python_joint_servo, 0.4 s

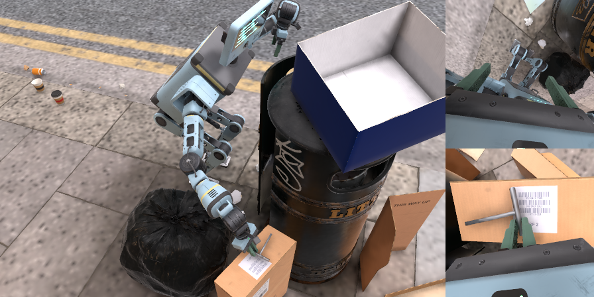R joints 87 69 -33 47 -100 69 -21, 566 -741 587, 39 -4 -92, -17 -98 -3, 11. L joints 149 53 -61 119 -41 115 -74, 360 231 914, -24 -11 -97, 36 -93 2, 110. Torso joints 142. Camera 775 -1381 1950, -29 61 -74, 93 37 -6
right.servo_j([1.521, 1.199, -0.572, 0.815, -1.752, 1.197, -0.372])
right.gripper.move(0.011)
left.servo_j([2.609, 0.926, -1.073, 2.077, -0.714, 2.007, -1.290])
left.gripper.move(0.110)
torso.move(0.142)

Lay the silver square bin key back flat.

right.servo_j([1.572, 1.162, -0.583, 0.735, -1.784, 1.191, -0.415])
right.gripper.move(0.000)
left.servo_j([2.608, 0.927, -1.072, 2.078, -0.713, 2.007, -1.290])
